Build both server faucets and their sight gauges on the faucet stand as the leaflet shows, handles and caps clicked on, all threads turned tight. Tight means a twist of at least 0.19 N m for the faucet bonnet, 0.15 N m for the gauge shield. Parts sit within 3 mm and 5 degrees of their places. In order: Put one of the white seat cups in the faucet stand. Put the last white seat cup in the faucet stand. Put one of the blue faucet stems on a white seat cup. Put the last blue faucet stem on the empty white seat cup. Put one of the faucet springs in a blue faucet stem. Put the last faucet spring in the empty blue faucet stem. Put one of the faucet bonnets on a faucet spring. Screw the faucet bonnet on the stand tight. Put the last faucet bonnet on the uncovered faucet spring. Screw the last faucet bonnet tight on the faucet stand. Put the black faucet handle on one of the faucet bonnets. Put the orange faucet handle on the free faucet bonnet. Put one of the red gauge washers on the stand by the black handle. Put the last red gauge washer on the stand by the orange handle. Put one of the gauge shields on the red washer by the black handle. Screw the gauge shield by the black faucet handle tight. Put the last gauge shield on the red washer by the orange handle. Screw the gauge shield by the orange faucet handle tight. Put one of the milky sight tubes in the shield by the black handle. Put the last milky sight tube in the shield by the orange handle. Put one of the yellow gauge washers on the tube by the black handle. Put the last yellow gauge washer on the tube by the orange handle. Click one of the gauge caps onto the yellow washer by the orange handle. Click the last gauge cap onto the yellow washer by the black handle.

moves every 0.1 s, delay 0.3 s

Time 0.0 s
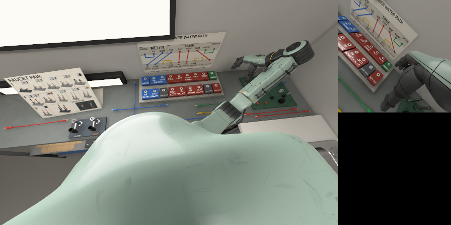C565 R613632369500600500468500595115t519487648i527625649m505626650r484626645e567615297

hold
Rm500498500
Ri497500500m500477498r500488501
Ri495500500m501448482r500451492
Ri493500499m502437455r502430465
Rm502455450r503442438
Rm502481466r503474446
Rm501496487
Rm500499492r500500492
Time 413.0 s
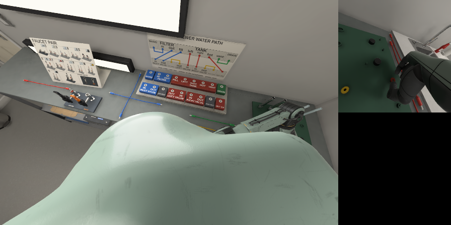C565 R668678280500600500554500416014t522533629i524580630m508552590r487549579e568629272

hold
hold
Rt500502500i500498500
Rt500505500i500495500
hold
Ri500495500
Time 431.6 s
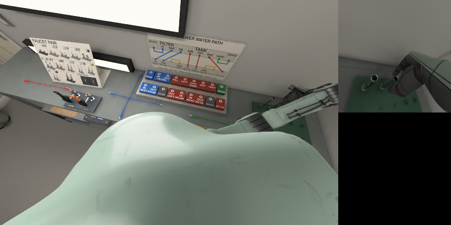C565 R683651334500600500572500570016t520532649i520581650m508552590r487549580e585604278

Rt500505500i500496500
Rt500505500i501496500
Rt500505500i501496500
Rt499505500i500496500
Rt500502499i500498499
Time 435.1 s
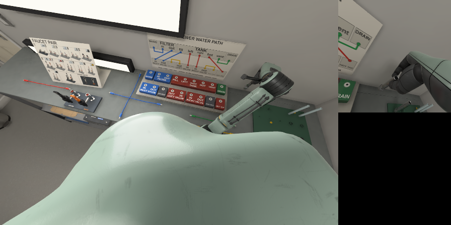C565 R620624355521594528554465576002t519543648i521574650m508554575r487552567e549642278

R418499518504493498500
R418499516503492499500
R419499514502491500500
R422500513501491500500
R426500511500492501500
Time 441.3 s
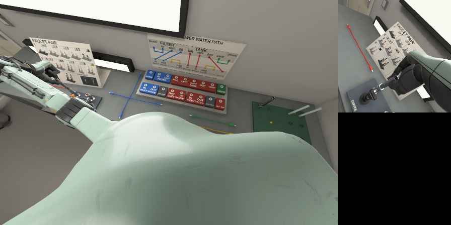C565 R333636365502600506474495596003t520542649i522573650m508554576r487552567e417598292

Rt488504500i512495500r500500502
Rt488507500i511493500m500500502r500500502
Rt494508499i505493499
Rt501508499i499493499m500500502r500500501
Rt506508499i495492498r500500501
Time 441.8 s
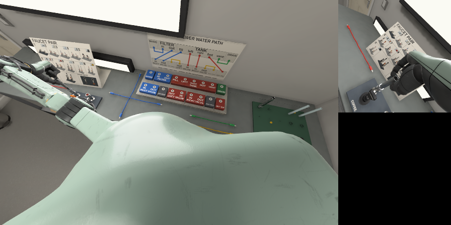C565 R333636366502600506474495596006t511540649i531576650m508554580r487551571e417598292

Rt507507499i495493498
Rt507505499i497497499r500500501
Rt508504499
Rt509504499i497498499
Rt510504499i496498499m500500501
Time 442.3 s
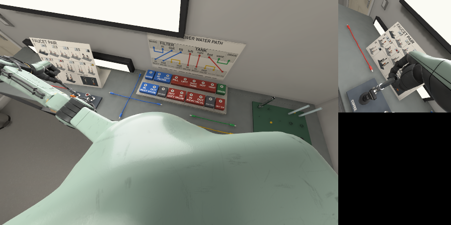C565 R333636365502600506473495596000t507547648i533567649m508554582r487550573e417598292

Rt511504499i495498499
Rt511505498i494497498r500500501
Rt510506498i494496498
Rt509507498i495495498
Rt507508498
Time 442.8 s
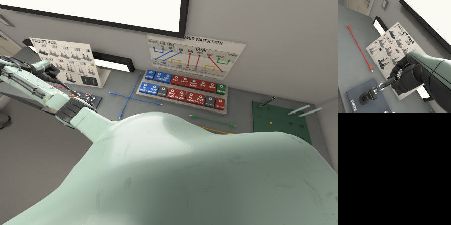C565 R333636365502600506473495596000t512543649i529571650m508554583r487551574e417598292

Rt504499500i499502500
Rt502496500i500504500
Rt499497500i501504500
Rt493499500i506502500
Rt488503500i511497500
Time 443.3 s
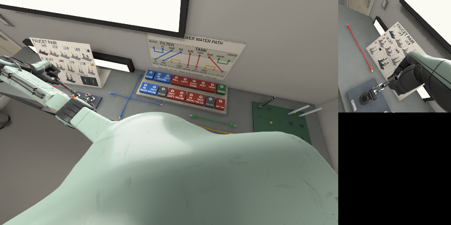C565 R333636366502600506473495596004t520541649i521574650m508554583r487551575e417598292

Rt486507500i513493500
Rt491508499i509492499
Rt498508499i502493499
Rt505508499i497493499
Rt507508499i495493499
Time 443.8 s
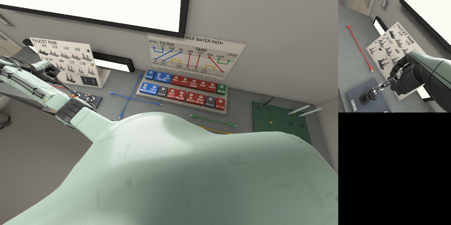C565 R333636366502600506473495596004t509541649i533574650m508554583r487551575e417598292

Rt507506499i496496499
Rt507505499
Rt508504499i497498498
Rt509504499i496498498
Rt510504499i495498499
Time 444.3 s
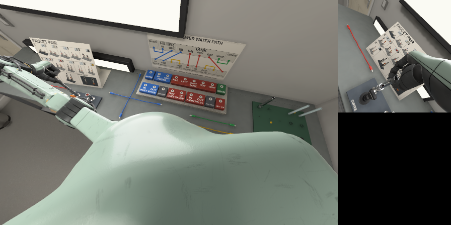C565 R333636365502600506473495596000t508547649i533567650m508554583r487551575e417598292

Rt511505498i495497498
Rt511506498i495496498
Rt510507498i495495498
Rt508508498
Rt505500500i498501500
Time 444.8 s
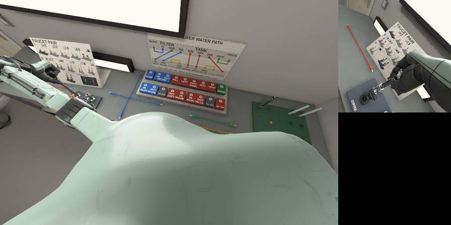C565 R333636366502600506473495596001t513543649i527571650m508554583r487551575e417598292

Rt503497500i499504500
Rt502496499
Rt497498499i504502499
Rt490501500i510499500
Rt486506500i513495500
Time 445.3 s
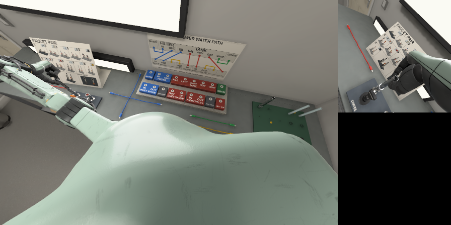C565 R333636366502600506473495596006t521540649i521575650m508554583r487551575e417598292

Rt487508500i511493500
Rt495508500i505493500
Rt502508499i498493499
Rt507508499i495492498
Rt508506500i496495499
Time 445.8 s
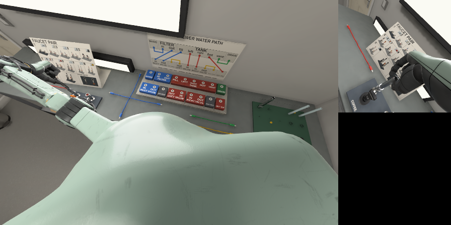C565 R333636366502600506473495596002t507543649i535573650m508554583r487551575e417598292

Ri497497499
Rt507504499i497498499
Rt508504498i496498498
Rt510504498i496498498
Rt511504498i495497498
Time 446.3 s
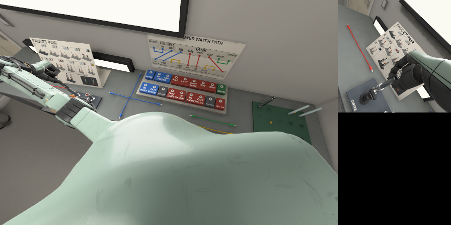C565 R333636365502600506473495596000t508546649i533567650m508554583r487551575e417598292

Rt511505498i494497498
Rt510506498i494496498
Rt509507498
R500499500t505501500i498500500
Rt503498500i499502500
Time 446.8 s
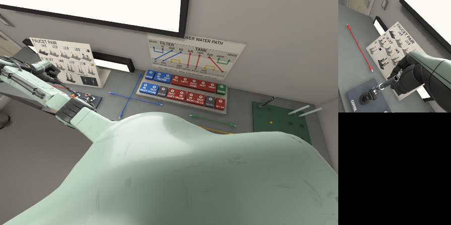C565 R333636366502600506473495596002t514542648i526572650m508554583r487551575e417598292

Rt501496500i499504500
Rt499497500i502503500
Rt492500499i507501500
Rt487504499i512497500
Rt486508500i512493500
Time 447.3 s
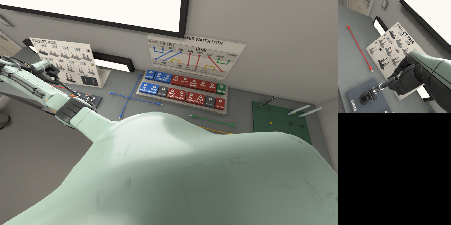C565 R333636366502600506473495596007t521539649i521576650m508554583r487551575e417597292

Rt492508500i507493500
Rt500508500i501493499
Rt506508499i497492498
Rt507508499i495493498
Rt507505500i497496500
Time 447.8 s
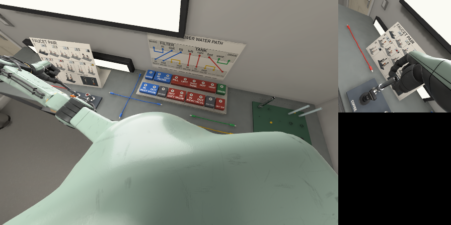C565 R333636366502600506473495596000t506544649i536571650m508554583r487551575e417597292

Rt507504499i497497499
Rt509504499i497498499
Rt510504498i496498498
Rt510504498i495498498
Rt511505498i495497498
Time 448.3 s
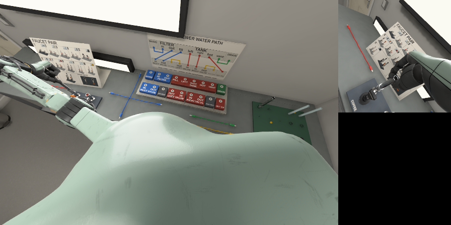C565 R333636366502600506473495596000t508546649i532567650m508554583r487551575e417598292

Rt510506498i494496498
Rt510507498
Ri497494498
Rt504500500i498502500
Rt503497500i499504500
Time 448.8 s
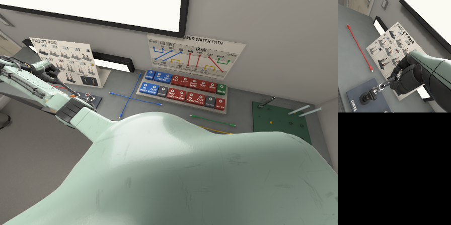C565 R333636366502600506473495596002t516542648i525572650m508554583r487551575e417598292

Rt501497500i500504500
Rt495499500i505502500
Rt489502500i511498500
Rt486506500i513494500
Rt490508500i510493500
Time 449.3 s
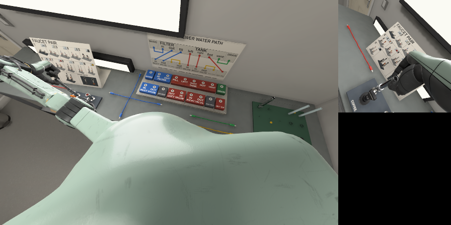C565 R333636366502600506473495596008t521539649i521577650m508554583r487551575e417597292

Rt496508499i503493499
Rt503508499i498493499
Rt506508499i495492499
Rt507506499i496495499
Rt507505499i497497499
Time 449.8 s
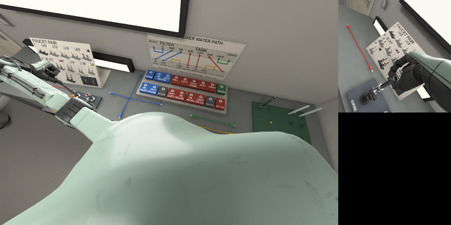C565 R333636366502600506473495596000t506545649i536570650m508554583r487551575e417597292

Rt508504499i497498499
Rt508504499i496499499
Rt509505498i495499498
Rt510505498i494498498
Rt511506498i495497498
